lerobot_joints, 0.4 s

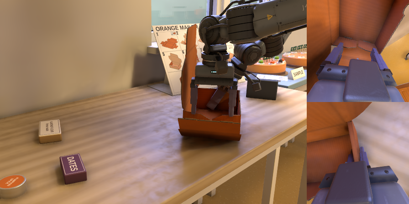R joints -7 9 -49 74 30 -41 31, 350 -86 803, 49 -4 -87, -10 -99 -1, 14. L joints -5 7 -18 85 -24 -78 -51, 361 147 862, 0 0 -100, -100 6 0, 86. Torso joints 748. Base. Camera 404 945 1133, 14 -94 -30, -99 -14 0
{"right_j1.pos": -6.7, "right_j2.pos": 9.1, "right_j3.pos": -48.8, "right_j4.pos": 74.1, "right_j5.pos": 30.0, "right_j6.pos": -40.5, "right_j7.pos": 31.4, "right_grip.pos": 15, "left_j1.pos": -4.5, "left_j2.pos": 6.9, "left_j3.pos": -17.9, "left_j4.pos": 85.3, "left_j5.pos": -24.5, "left_j6.pos": -78.0, "left_j7.pos": -50.9, "left_grip.pos": 92, "t1.pos": 747.5, "forward.pos": 0.0, "left.pos": 0.0, "turn_left.pos": 0.0}

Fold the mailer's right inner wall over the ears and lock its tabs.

{"right_j1.pos": -6.7, "right_j2.pos": 9.1, "right_j3.pos": -49.1, "right_j4.pos": 73.6, "right_j5.pos": 30.7, "right_j6.pos": -39.7, "right_j7.pos": 31.3, "right_grip.pos": 7, "left_j1.pos": -4.5, "left_j2.pos": 8.0, "left_j3.pos": -19.6, "left_j4.pos": 84.2, "left_j5.pos": -23.0, "left_j6.pos": -75.2, "left_j7.pos": -50.3, "left_grip.pos": 90, "t1.pos": 746.3, "forward.pos": -0.1, "left.pos": 0.1, "turn_left.pos": 0.0}
